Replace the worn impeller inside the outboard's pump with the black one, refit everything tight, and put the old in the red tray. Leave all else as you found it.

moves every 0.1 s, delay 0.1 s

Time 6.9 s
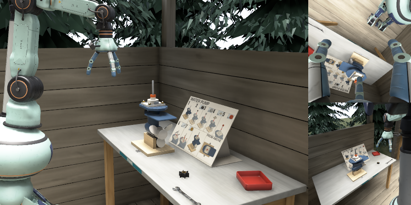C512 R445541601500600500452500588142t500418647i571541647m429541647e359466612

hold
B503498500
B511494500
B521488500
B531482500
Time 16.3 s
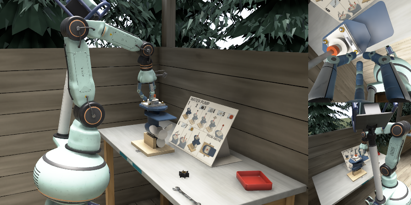C512 R489578651507598520445520419019t500482647i515509647m485509647e413494596

R502511512497500501500
R502512509496500501500
R501512504495500502500
R500510502495500502500
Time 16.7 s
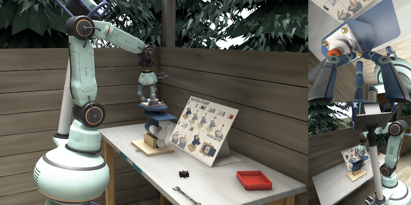C512 R490583655506599516445516418019t500482647i515509647m485509647e419493597

R500505501
hold
R500501500
hold
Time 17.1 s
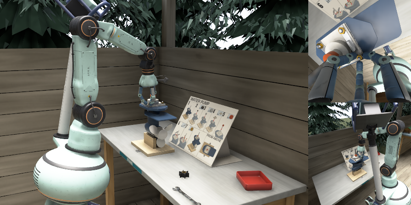C512 R490585655504599512445512417018t500484646i515509647m485509647e422493598

Rt500504501i495497500m505497500
hold
Rt500505500i495497500m505497500
Rt500501499i495497499m506496499
Ri499499499m506496499
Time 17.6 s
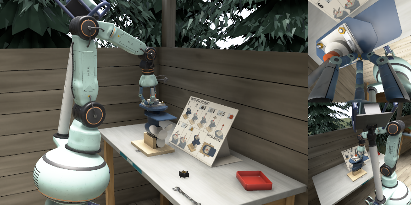C512 R490585655504599512445512417011t500486648i511507647m488507647e422493598

Rt500503498i497498498m503498498
Rt500508497i492496496m507496495
Rt500512495i487493493m512493492
R501501500500496499500t500513494i485491491m516491490
R500501500499476497500t500511495m516490490
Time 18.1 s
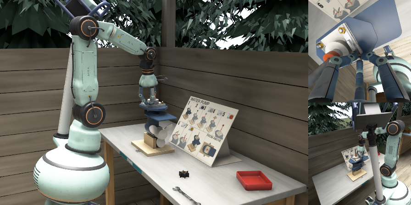C512 R490585655504599512445512417009t500488646i510506647m489507647e422493598

R500501500498454495500
R500502500499445493500t500509496m517491490
R500503500500444492500t500506497i494494496m512497494
R499503500501443490500t500507496i492495495m510496495
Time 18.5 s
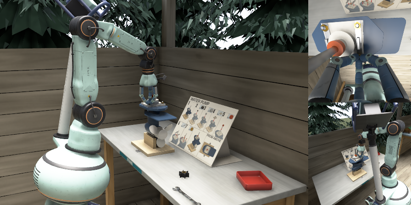C512 R490585655504599513499513401003t500490646i507505645m491503645e421493598

R499503500501442490500t500508496i491495495
R500504501498442491500t500509496i489494494m510494494
R500503501494444493500t500509496i488494493m511494494
R500503502492443494500
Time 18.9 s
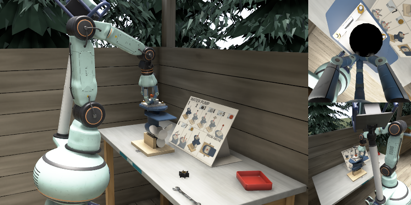C512 R490585655506598517576507435002t500491645i507504645m492504645e419493597

R500504501493442494500
R500504501495441494500
R500504500497442494500m511493493
R500504500497443494500
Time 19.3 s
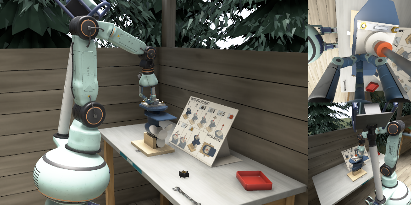C512 R490584655504599512599494515000t500494644i507504645m493505645e422493598

R500504500497442494500
R500504500497441494500
R500504500498442494500
R500504500498442494500
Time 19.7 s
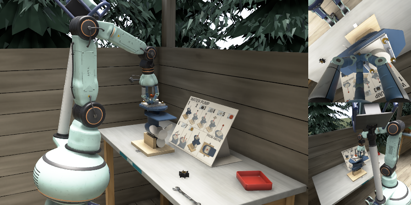C512 R490584655504599511552488585000t500494644i507504645m493505645e422493598

R500504500497442493500
R500504500497442493500
R500504500497443494500
R500504500497443494500
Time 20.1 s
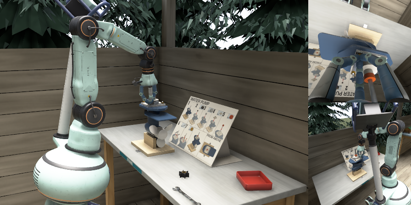C512 R490584655504599512467490594000t500494644i507504645m492504645e422493598

R501505500498442493500
R501505500498442494500
R501505501497443494500
R501505501497442493500
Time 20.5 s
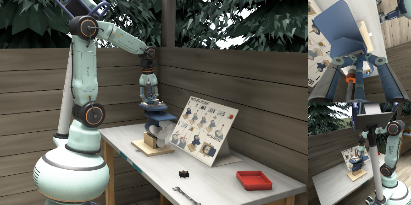C512 R490584655503599512407499536000t500493645i507504645m492504645e422493598

R501504501498446494500
R501505501499465496500
hold
R500505501500498500500
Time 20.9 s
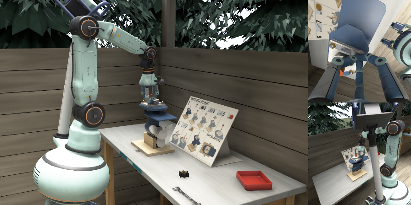C512 R490584655504599511406507466000t500494644i507504645m492504645e422493598

hold
hold
R500504501
R500502501501503500500t500502499i493496496m507496496
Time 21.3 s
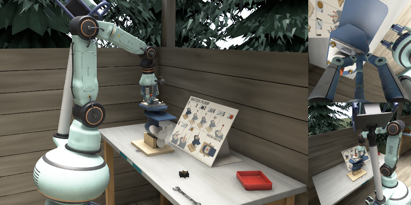C512 R490584655504599512407508464000t500494644i507504645m492504645e422493598

R499500500505521502500t500494501i502501499m499501499
R499498498510542504500t500489502i507504501m493504501
R499498499509552506500t500489503i508505502m492505502
R499499499506554508500t500493502i507504502m493504502
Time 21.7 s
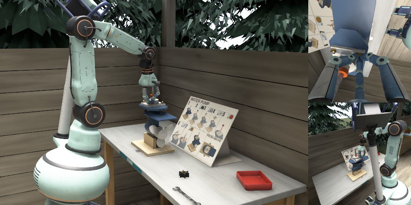C512 R490583655506598519400505505010t500486646i511506645m489506645e418493597

R500500500504554510500i503502501
R500500500504554511500t500500499m499500500
R500500500504554511500
R500500500503553511500
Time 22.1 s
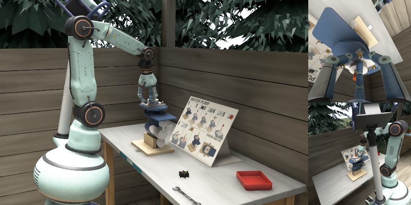C512 R490583655507598520444487582019t500482646i515509647m485509647e417494596

R500500500503554511500
R500500500504555511500t500500501
R500500500504554510500
R500500500504554510500
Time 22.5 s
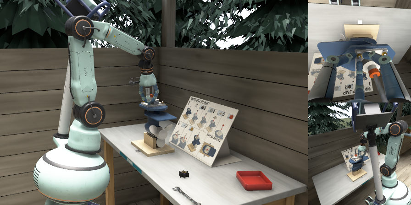C512 R490583655506598520515480597019t500482647i515509647m485509647e417494597

R500500500504553511500
R500500500504554511500
R500500500504554510500
R500500500504554510500
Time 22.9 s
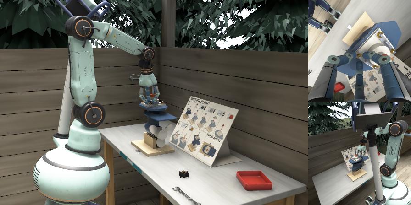C512 R490583655507598520583484554019t500483647i515509647m485509647e417494597

R500500500504553511500
R500500500504554511500
R500500500504555511500
R500500500504554511500
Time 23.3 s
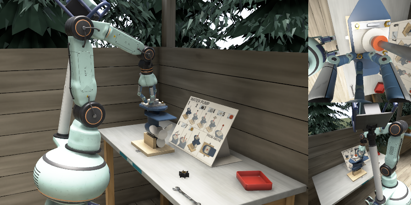C512 R490583655506598520597499475019t500483647i515509647m485509647e417494597

R500500500503553510500
R500500500503554510500
R500500500504555510500
R500500500504554511500
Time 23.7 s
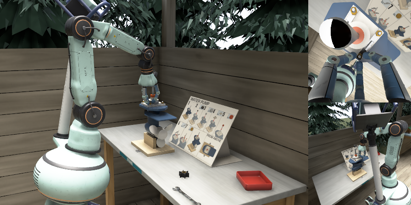C512 R490583655507598519548514413019t500483647i515509647m485509647e417494596

R500500500504554511500
R500501501503554510500
R500504501499554510500
R501506502495548510500
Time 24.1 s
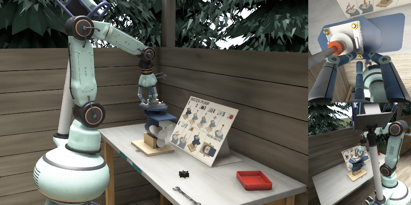C512 R490584655506598518467519407019t500483647i515509647m485509647e417493597

R501505502495530507500
hold
Rt500499500
hold
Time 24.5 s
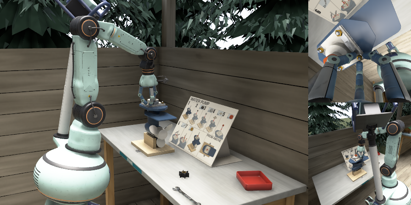C512 R490585655503599511435511425019t500483647i515509647m485509647e422493598

R501500500
hold
Rt500505500i496497500m504498500
hold
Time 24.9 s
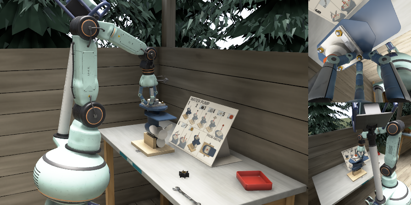C512 R490585655503599511435511424019t500483647i515509647m485509647e422493599

Rt500505500i495497500m504498500
Rt500500499i495497500m505497500
Rt500503498i496498498m503498498
Rt500508496i492495495m508495495
Rt500512495i487493491m513493492
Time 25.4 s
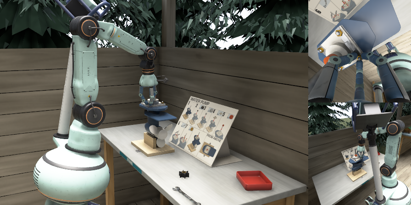C512 R490585655503599511436511424011t500486647i511506647m488507647e422493599

Rt500512495i486493492m514492492
R500500500500497499500i487493492
R500501500499477497500t500510495m514491491
R499501500498456495500
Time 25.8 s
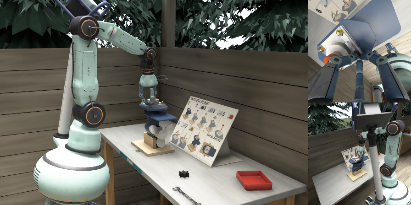C512 R490585655504599511447512416009t500488646i510506646m487506647e422493598

R500501500498447494500m516493491
R500501500498446494500t500506497i490494494m515495492
R500503500501446492500t500505498i494497497m507498497
R499504500504446490500t500505498i492496496m508497496
